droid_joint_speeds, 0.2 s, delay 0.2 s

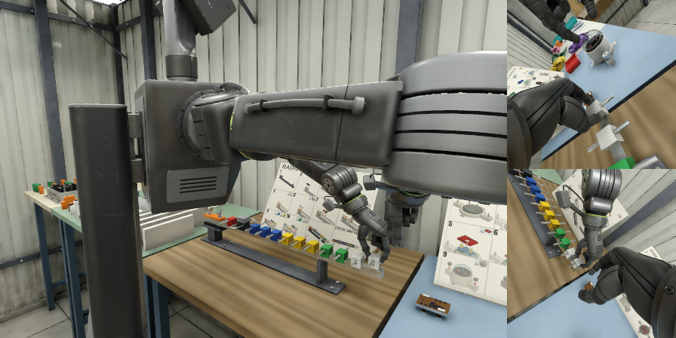R joints 102 83 -114 128 89 -43 -8, 412 -249 215, 0 0 -100, 64 77 0, 20, tips 12 17 105, 12 62 105, 6 36 62, -8 34 55, -18 33 49. L joints 81 5 -105 88 59 -41 33, 461 -161 123, 3 0 -100, -43 90 -1, 6, tips 12 -29 103, 12 -59 105, 6 -38 53, -9 -36 47, -18 -35 43. Torso joints 833. Base. Camera -86 -640 454, 42 89 -17, 90 -43 -1

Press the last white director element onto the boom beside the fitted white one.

[0.01, 0.01, 0.00, 0.02, -0.01, -0.01, 0.01, 0.76, 0.000, 0.000, 0.000, 0.000, 0.000, 0.000, 0.000, 0.000, 0.000, 0.000, 0.000, 0.000, 0.000, 0.000, 0.000, 0.00, 0.01, 0.00, 0.02, -0.02, -0.01, 0.02, 1.00, 0.000, 0.000, 0.000, 0.000, 0.000, 0.000, 0.000, 0.000, 0.000, 0.000, 0.000, 0.000, 0.000, 0.000, 0.000, -0.001, 0.000, 0.000, 0.00]
